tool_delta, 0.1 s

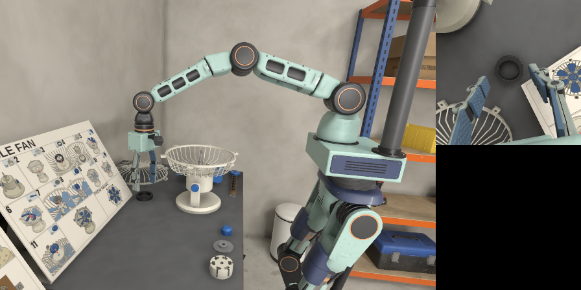R -231 386 872, 1 100 0, -46 0 -89, 72. Base. Camera 449, 2 26 97, 100 -7 0

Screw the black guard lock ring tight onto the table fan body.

R500500504 B500500500
